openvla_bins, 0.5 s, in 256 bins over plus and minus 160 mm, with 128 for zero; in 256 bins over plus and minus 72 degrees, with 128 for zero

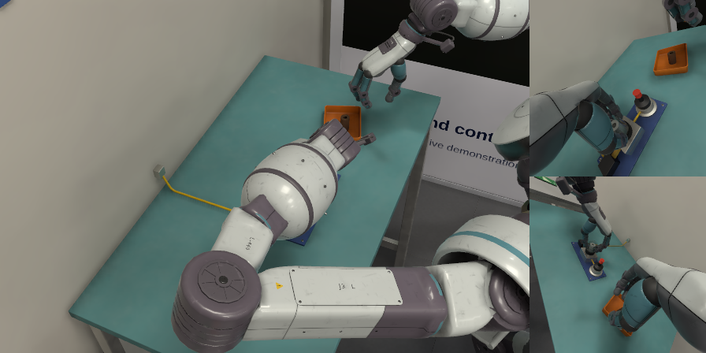R 279 -193 1481, 6 68 73, -98 17 -9, 36, tips 21 30 153, 30 86 154, 5 86 154. L 95 18 1412, 5 69 72, 58 57 -58, 30, tips 23 -32 153, 31 -82 154, 6 -83 155. Camera 1133, -5 -68 -73

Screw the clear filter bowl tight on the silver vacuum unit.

128 128 128 128 128 128 77 128 128 128 128 128 128 128 128 128 128 129 127 132 173 177 33 127 128 128 128 129 128 128 129 128
